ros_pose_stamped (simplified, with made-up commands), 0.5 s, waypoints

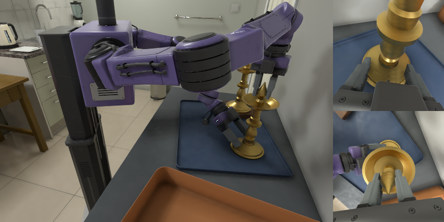R 538 -253 1088, 0 0 -100, 72 -69 0, 29. L 522 -233 890, 50 -65 -58, -80 -61 -1, 72. Base. Camera 158 -784 1351, 11 86 -50, 99 -13 1
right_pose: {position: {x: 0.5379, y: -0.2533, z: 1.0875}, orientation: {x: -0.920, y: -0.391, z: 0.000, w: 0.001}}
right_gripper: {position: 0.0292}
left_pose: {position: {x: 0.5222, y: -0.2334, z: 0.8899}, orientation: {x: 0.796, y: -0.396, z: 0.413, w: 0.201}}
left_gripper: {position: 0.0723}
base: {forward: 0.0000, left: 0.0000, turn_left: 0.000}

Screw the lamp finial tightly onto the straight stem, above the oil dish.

right_pose: {position: {x: 0.5384, y: -0.2525, z: 1.0863}, orientation: {x: -1.000, y: 0.011, z: 0.001, w: 0.002}}
right_gripper: {position: 0.0192}
left_pose: {position: {x: 0.5236, y: -0.2340, z: 0.8840}, orientation: {x: 0.798, y: -0.396, z: 0.410, w: 0.198}}
left_gripper: {position: 0.0720}
